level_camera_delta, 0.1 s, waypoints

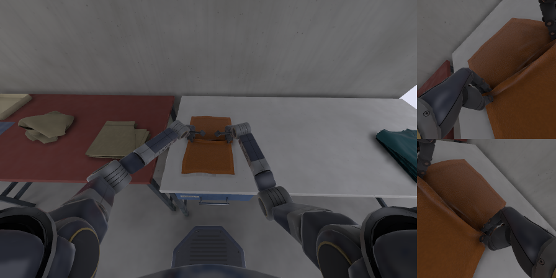R 117 665 522, 0 100 1, -12 -1 99, 4, tips 15 33 125, 22 52 126, 5 51 126, -13 47 122, -27 50 110. L -99 666 526, 0 100 0, -15 0 -99, 1, tips 16 -35 125, 22 -53 126, 5 -50 124, -13 -47 121, -27 -49 109. Base. Head 0 52. Camera 1483, 0 78 62, 100 0 0

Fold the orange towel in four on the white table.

R500500500500500500496t506544477i496473486m500485492r500500500l500501500 L498498500500500500499t505457476i497525487m500510494r500499500l500500500 B500500500 E499500
